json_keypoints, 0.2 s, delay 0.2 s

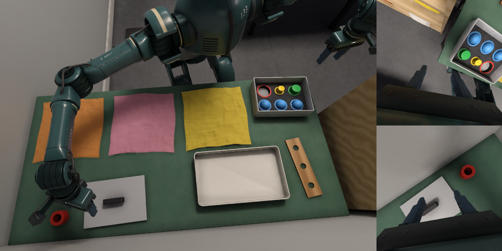R 445 -675 121, 30 -26 -92, -67 -74 -1, 70. L 354 324 154, 1 0 -100, -18 -98 0, 60. Base. Camera 575 -362 798, -31 14 -94, 44 90 -1
{"right": {"points": [409.4, -644.1, 230.9, 475.2, -641.4, 120.9, 414.8, -708.3, 120.1]}, "left": {"points": [352.9, 324.5, 274.3, 346.4, 284.9, 154.3, 361.0, 363.9, 154.3]}, "base": [0.0, 0.0, 0.000]}

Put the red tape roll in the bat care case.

{"right": {"points": [386.3, -718.0, 210.6, 454.0, -724.9, 101.9, 386.0, -784.0, 100.8]}, "left": {"points": [353.1, 324.5, 274.2, 346.5, 284.9, 154.2, 361.0, 363.9, 154.2]}, "base": [0.0, -0.1, 0.000]}
